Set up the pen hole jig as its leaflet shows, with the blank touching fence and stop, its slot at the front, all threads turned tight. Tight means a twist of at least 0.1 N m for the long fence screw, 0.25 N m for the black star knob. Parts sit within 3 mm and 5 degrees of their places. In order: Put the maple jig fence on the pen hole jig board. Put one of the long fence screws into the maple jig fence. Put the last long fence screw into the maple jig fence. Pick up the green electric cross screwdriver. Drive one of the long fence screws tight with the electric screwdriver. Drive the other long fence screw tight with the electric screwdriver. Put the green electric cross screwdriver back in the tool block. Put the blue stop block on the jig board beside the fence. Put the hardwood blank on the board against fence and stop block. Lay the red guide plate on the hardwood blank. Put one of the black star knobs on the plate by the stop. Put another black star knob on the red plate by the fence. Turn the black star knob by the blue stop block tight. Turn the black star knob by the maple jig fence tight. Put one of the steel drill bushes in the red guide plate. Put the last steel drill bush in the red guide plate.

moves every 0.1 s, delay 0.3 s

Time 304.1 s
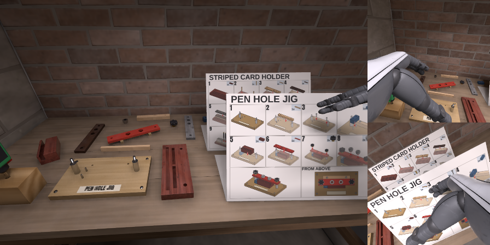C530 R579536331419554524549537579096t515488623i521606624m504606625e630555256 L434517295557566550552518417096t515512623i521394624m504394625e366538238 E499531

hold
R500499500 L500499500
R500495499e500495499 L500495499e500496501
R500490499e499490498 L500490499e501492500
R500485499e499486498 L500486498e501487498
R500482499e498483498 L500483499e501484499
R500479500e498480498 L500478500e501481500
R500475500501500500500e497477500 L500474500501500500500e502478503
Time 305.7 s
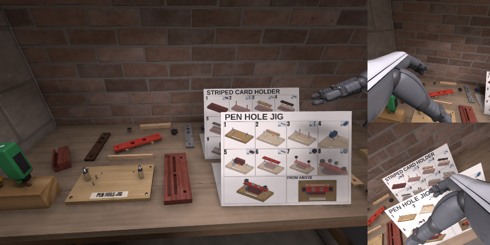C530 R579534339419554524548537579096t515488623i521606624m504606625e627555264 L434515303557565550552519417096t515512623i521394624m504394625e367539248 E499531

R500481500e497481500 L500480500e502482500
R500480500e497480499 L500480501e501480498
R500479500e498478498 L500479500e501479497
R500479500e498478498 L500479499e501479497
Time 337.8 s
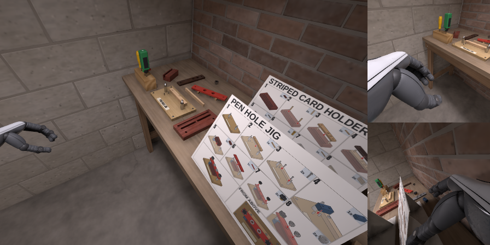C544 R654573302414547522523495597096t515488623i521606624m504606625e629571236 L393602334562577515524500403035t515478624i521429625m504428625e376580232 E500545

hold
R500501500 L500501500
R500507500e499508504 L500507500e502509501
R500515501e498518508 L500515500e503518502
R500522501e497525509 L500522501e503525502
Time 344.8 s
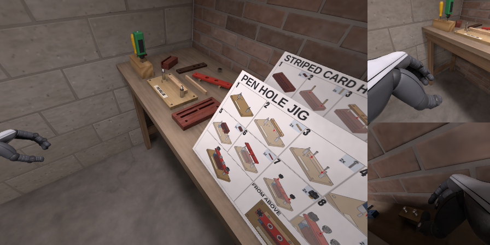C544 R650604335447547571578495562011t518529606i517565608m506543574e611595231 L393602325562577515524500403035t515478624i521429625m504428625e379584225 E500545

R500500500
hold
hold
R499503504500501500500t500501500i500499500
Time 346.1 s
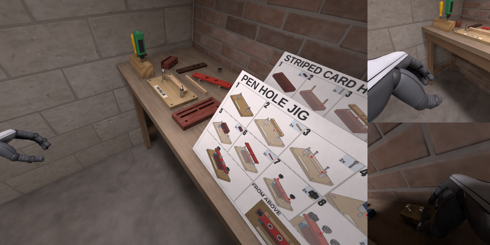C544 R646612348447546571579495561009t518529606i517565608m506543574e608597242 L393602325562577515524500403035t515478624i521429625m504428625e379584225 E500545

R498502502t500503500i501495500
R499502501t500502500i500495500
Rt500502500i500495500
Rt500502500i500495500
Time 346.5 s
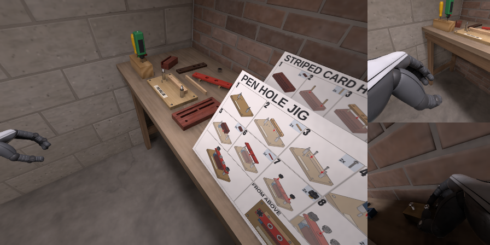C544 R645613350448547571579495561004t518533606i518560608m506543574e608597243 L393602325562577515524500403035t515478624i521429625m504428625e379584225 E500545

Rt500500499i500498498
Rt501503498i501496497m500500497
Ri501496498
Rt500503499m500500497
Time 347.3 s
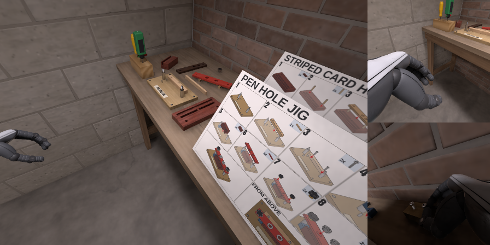C544 R644613350448547571579495561000t518536606i519552607m506544570e608597243 L393602325562577515524500403035t515478624i521429625m504428625e379584225 E500545

Ri500497499m500500497
Ri500498500m500501498
Rt500502499
Rm500500501
hold
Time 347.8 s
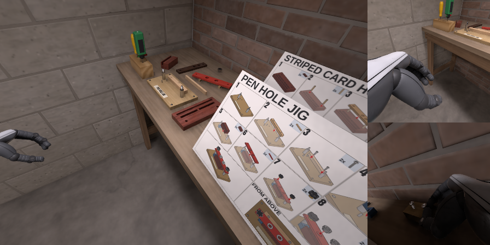C544 R644613350448547571579495561000t518536606i519552607m506544566e607597243 L393602325562577515524500403035t515478624i521429625m504428625e379584225 E500545

hold
R500499501
R499497501
R499494501
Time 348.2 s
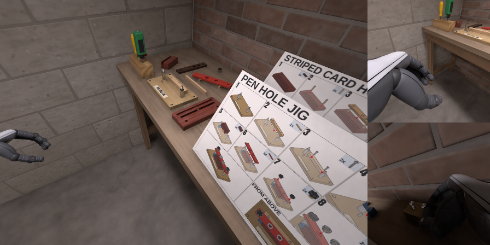C544 R644614350448547571579495561000t518536606i519552608m506544566e607597243 L393602325562577515524500403035t515478624i521429625m504428625e379584225 E500545

R499493501t500502500m500500501
R500494501
R500496501m500500502
R500497500t500502499i500497498
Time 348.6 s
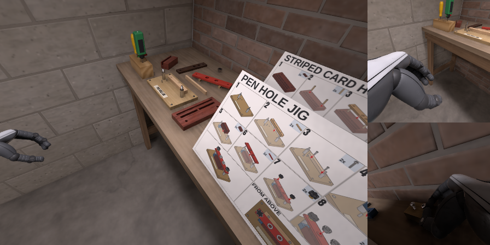C544 R644612350447547571579495561000t518536606i519552608m506544566e608597243 L393602325562577515524500403035t515478624i521429625m504428625e379584225 E500545

hold
hold
hold
R500501500
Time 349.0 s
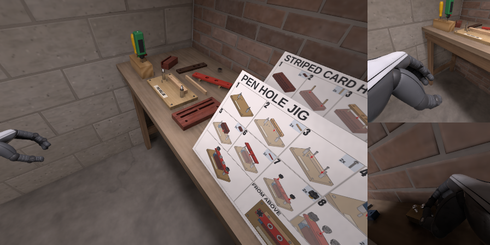C544 R644611351447547571579495561000t518537606i519552608m506544568e608597243 L393602325562577515524500403035t515478624i521429625m504428625e379584225 E500545

R501503499
R502505499
R502506498i500498499
R502505498t500501500i500499500
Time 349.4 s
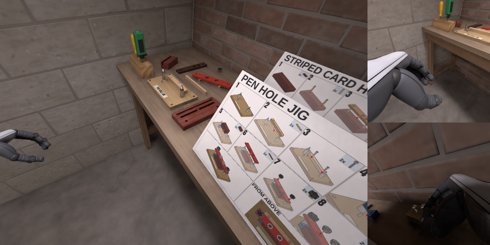C544 R644611351447547571579495561000t518537606i519552608m506544568e608597243 L393602325562577515524500403035t515478624i521429625m504428625e379584225 E500545

R501503499t500499500i500501500
R501502500t500498500
R500501500t500497500i500503500
Rt500494501i499509500m500500502
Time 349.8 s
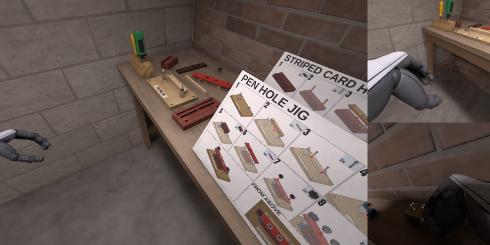C544 R645613350448547571579495561000t518537606i519552608m506544568e608597243 L393602325562577515524500403035t515478624i521429625m504428625e379584225 E500545

Rt500492501i499511500m500499503
Rt500495500m500499504
Rt500499500i499504500m500500504
hold
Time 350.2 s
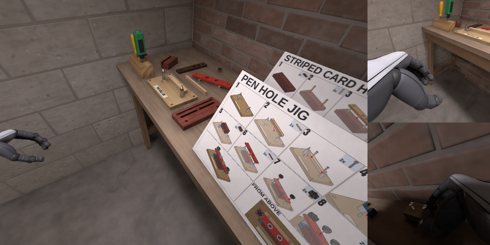C544 R645613350448547571579495561004t518532607i519558608m506544569e608597243 L393602325562577515524500403035t515478624i521429625m504428625e379584225 E500545

hold
Rm500500501
hold
hold
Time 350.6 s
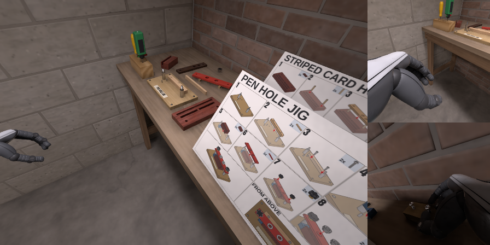C544 R645613350448547571579495561009t518529607i518564608m507543573e608597243 L393602325562577515524500403035t515478624i521429625m504428625e379584225 E500545

Rm499501501
hold
R500500499
R502498497
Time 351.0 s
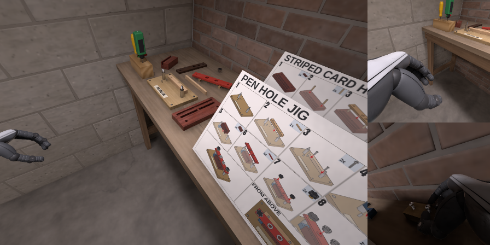C544 R645613350448547571579495561009t518530607i518564608m506543574e608597243 L393602325562577515524500403035t515478624i521429625m504428625e379584225 E500545

R504494493
R509486485
R513479477
R516472470
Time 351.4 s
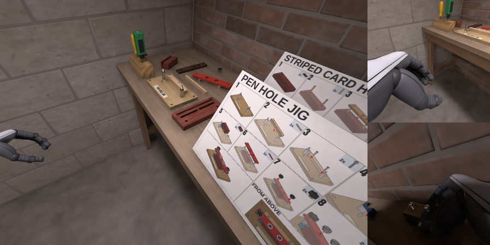C544 R645613349448547571579495561009t518530607i517565608m506544574e608597242 L393602325562577515524500403035t515478624i521429625m504428625e379584225 E500545

R517467466
R517462466499498499500
R514461470498495498500
R506463481497490497500
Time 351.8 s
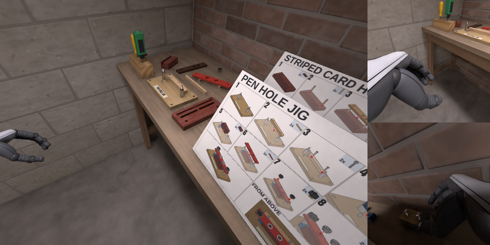C544 R652601337448547571579495561009t518530607i517565608m506544574e613594233 L393601325562577515524500403035t515478624i521429625m504428625e379584225 E500545

R497466493496486495500
R490472505495484494500
R486478512494484493500
R484483516495484492500
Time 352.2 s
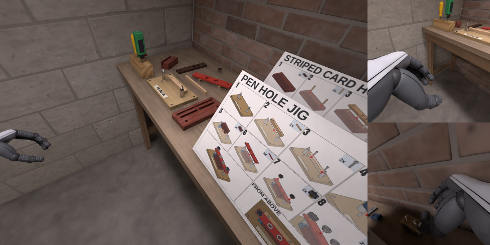C544 R655587328443551564572494569009t518530607i517565608m506544574e618588228 L393601325562577515524500403035t515478624i521429625m504428625e379584225 E500545

R483486518496483492500
R482487519496483492500
R482487519497484492500
R481487519498485492500
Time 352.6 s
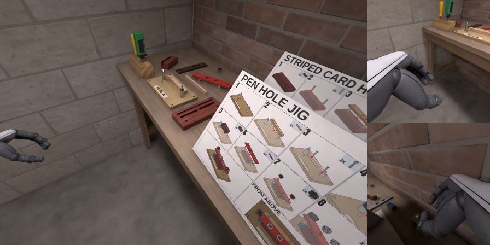C544 R648578333435563543551493586009t518530607i517565608m506544574e627575236 L393602325562577515524500403035t515478624i521429625m504428625e379584225 E500545

R482488518498485493500
R487490514498488494500
R492493509499493496500e500488514
R496497504500497498500e500494505
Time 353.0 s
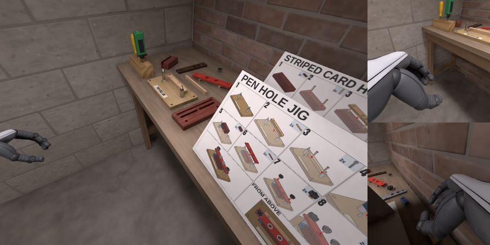C544 R641574340435571527531492595009t518530607i517565608m506544574e629567244 L393602325562577515524500403035t515478624i521429625m504428625e379584225 E500545

hold
hold
hold
hold
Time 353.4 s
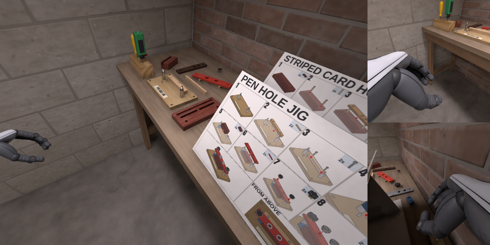C544 R638572343436575520522492597009t518530607i517565608m506544574e630562251 L393602325562577515524500403035t515478624i521429625m504428625e379584225 E500545

B497498501
B487493505
B473485510
B461478514
B455473517
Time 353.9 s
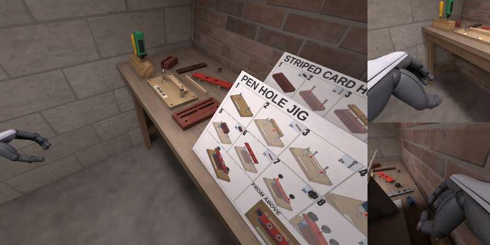C544 R638572343436575520522492597009t518530607i517565608m506544574e630562251 L393602325562577515524500403035t515478624i521429625m504428625e380584225 E500545

B454473517
R500500501 B458476516
B467481513
B480488508
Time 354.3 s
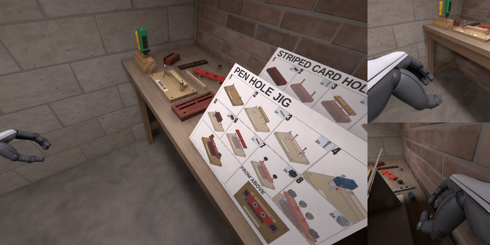C544 R638572343436574520522492597009t518530607i517565608m506544574e630562251 L393602325562577515524500403035t515478624i521429625m504428625e379584225 E500545

hold
hold
hold
hold
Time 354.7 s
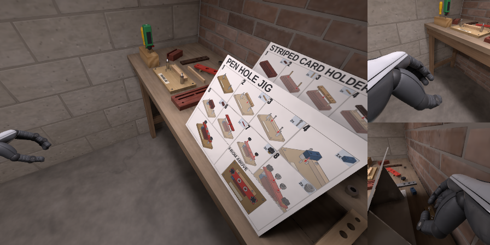C544 R637572343436574520522492597009t518530607i517565608m506544574e629562252 L393602325562577516524500403035t515478624i521429625m504428625e379584226 E500545

hold
hold
hold
hold
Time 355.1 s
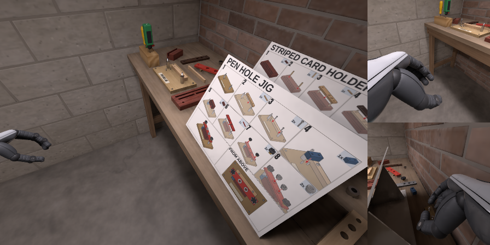C544 R637572343436574520522492597009t518530607i517565608m506544574e630562251 L393602325562577515524500403035t515478624i521429625m504428625e379584225 E500545

hold
R500503500 L500503500
R500510501e498514504 L500510500e501511501
R500519501e498525506 L500519501e502521502
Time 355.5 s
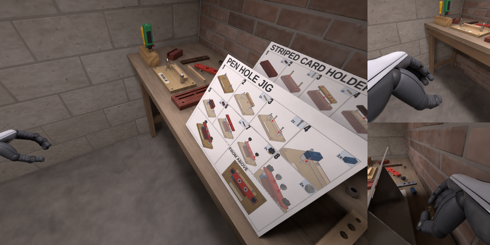C544 R638572343436574520522492597009t518530607i517565608m506544574e630562251 L393602325562577515524500403035t515478624i521429625m504428625e379584225 E500545

R500526502499500500500e498531505 L500526501499500500500e503526502
R500529501e498531504 L500528501e504526501
R500526500e498529503 L500525500e503524501
R500521500e500526502 L500521500e502522501
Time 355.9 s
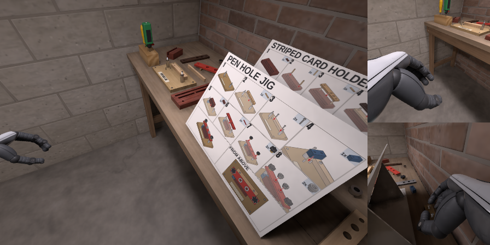C544 R638573341436574520522492597009t518530607i517565608m506544574e629566251 L393603323562577515524500403035t515478624i521429625m504428625e380586223 E500545

R500521500e500525502 L500521500e502522501
R500521500e500526503 L500521500e502523501
R500520500e500527503 L500520500e502523501
R500519499e500527503 L500519500e502524501
